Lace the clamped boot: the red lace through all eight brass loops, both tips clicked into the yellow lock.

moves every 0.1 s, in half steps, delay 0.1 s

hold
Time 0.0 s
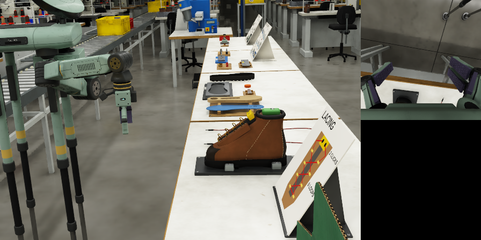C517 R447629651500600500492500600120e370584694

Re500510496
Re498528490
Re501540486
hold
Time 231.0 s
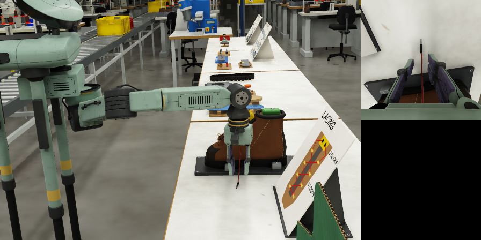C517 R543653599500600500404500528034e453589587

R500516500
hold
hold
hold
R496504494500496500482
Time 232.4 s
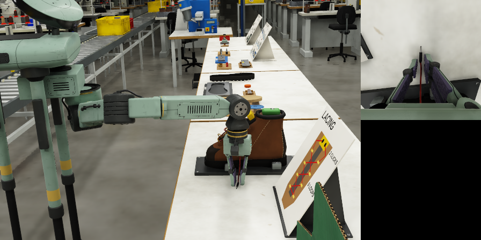C517 R542660596500600500403500524016e452593585

hold
hold
hold
hold
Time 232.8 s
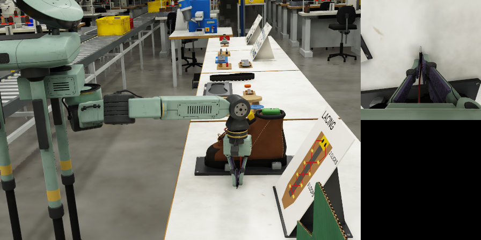C517 R542660596500600500403500524005e452593585

hold
hold
hold
R498480504504498498500
R496454510508498494500
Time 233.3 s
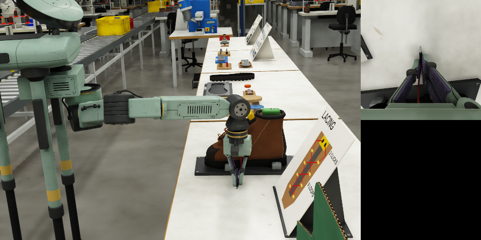C517 R542660596500600500403500524005e452593585

R493418514519496487500
R491392520531492479500
R489384522543488472500
R489382526551486464500
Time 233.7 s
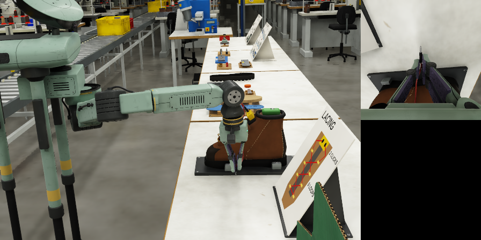C517 R541645599509599513402506521005e446590583

R491392526558486460500
R493400526560486458500
R493412524562484458500
R495426524560484460500
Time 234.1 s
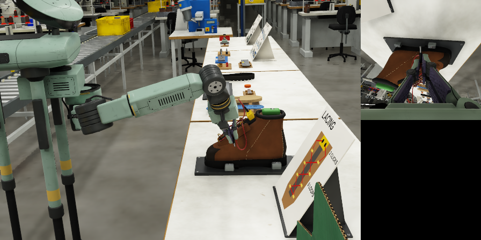C517 R539621604530581550405525518005e434597576

R499438524560484460500
R501446526560486458500
R505456528560486458500
R509466532560484458500
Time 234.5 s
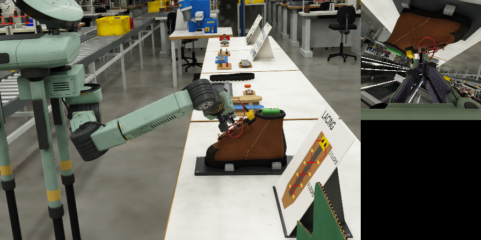C517 R538607609541543580412542522005e431616573

R515476537558484460500
R518484541553486462500
R524496543541490472500
R528506541527494483500
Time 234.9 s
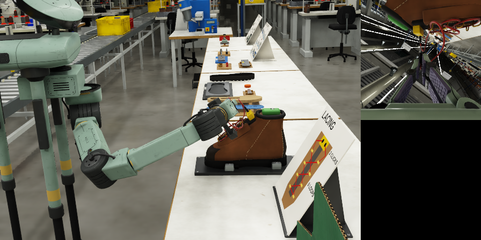C517 R540601617537497593423555533005e437640578

R529512533514498493500
R525516523
R519516515
R514512509
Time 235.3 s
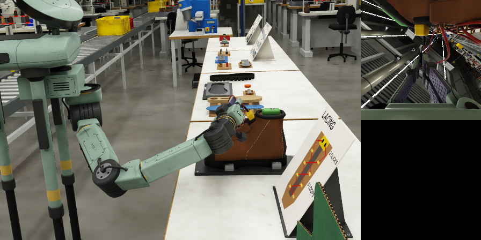C517 R546603624534482592426556538005e443648582

R506506504
R502502502
hold
hold
R502504500502498504500
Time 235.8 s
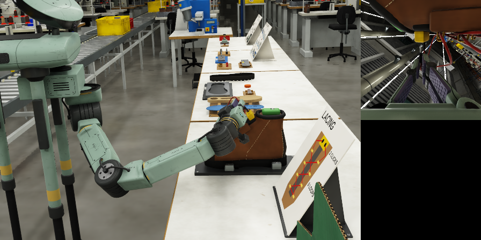C517 R548605625534482592426556538005e444648583

R504506500504498510500
R506508500
R506508500
R506508500
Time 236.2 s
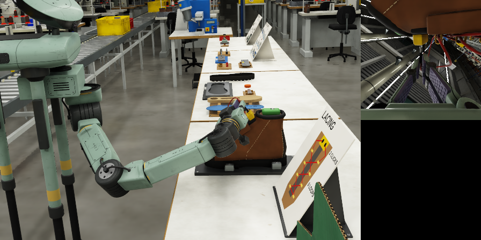C517 R548606625534482592423552538005e444648583

R506508498
R508508498
R508512498
hold
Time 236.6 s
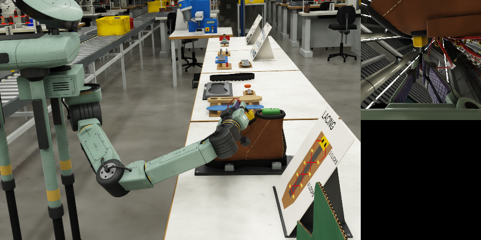C517 R549607625533481593423552538005e445648584

hold
R506506500
R502500500
R498496500
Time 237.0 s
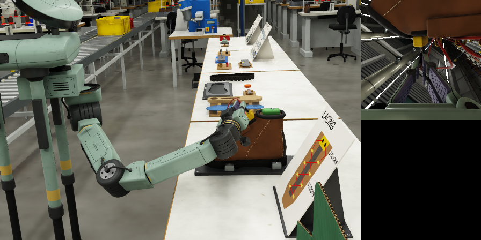C517 R549607625533481593423552538005e445649584

R496494500
R496494500
hold
hold
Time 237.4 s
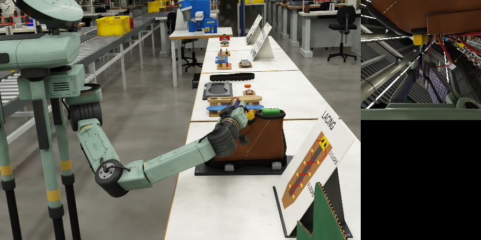C517 R548606625534482592423552538005e444648583

R500500502
hold
R502502502
R504506500
R506508500
R506508500
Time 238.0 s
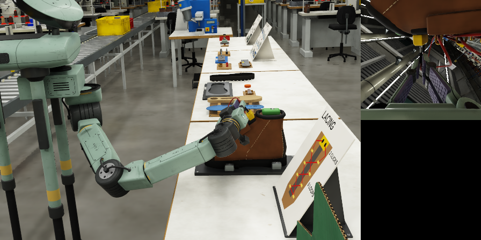C517 R549607625534482592423552538005e444648583

R506508500
R508512500
hold
hold
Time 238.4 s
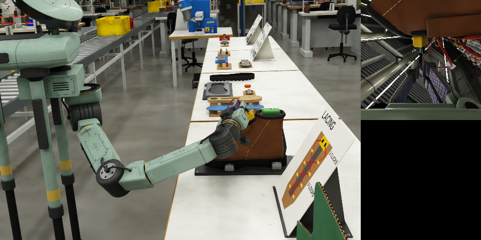C517 R549607625533481592424552538005e445649584

R506506500
R502500500
R498496502
R496494502
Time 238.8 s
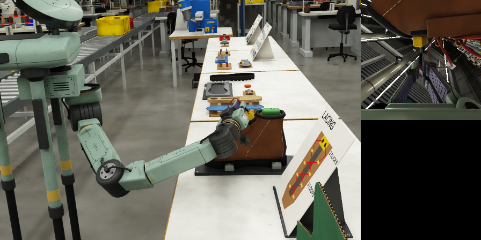C517 R549607625534482592423552538005e445648584

R496494500
hold
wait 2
R498500498
R498500494
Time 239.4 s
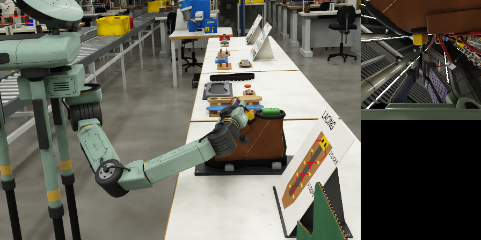C517 R548606625534482592423552538005e444648583

R502502494
R504506498
R506508500
R506508500
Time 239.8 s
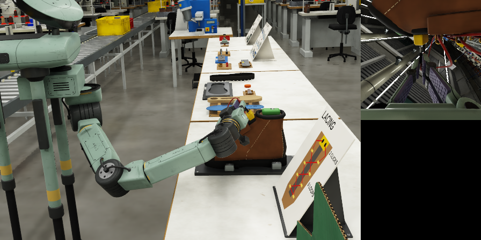C517 R548606625534482592423552538005e444648583

R506508498
R506508500
R504508500
hold
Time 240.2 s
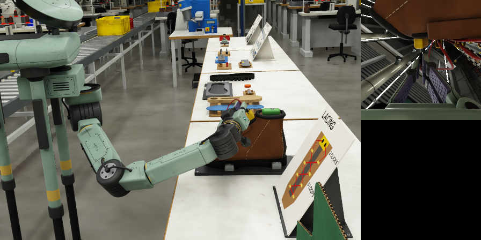C517 R549607624534482592423552538005e445648584

hold
R506510500
R510514500
R512518498
